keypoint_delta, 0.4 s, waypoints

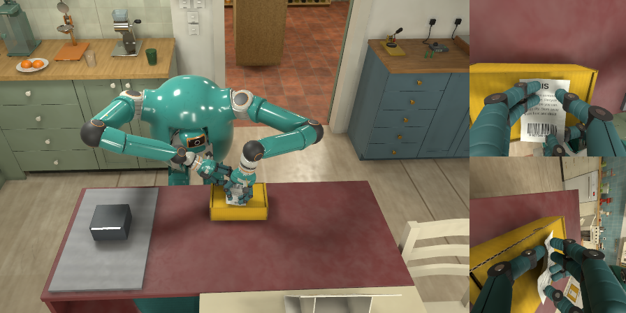R -9 1011 1049, 83 55 -4, 54 -83 -12, 6, tips 0 -12 145, 12 11 146, -12 11 146. L 8 1021 969, -25 97 -1, -97 -25 -1, 21, tips 0 20 146, 12 -18 147, -12 -19 147. Base. Camera 1113, 0 64 76, 100 0 0

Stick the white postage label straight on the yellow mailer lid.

R500500500t500500500i500500500m500500500 L478505498536515504552501504t500500500i500489503m500497502 B500500500
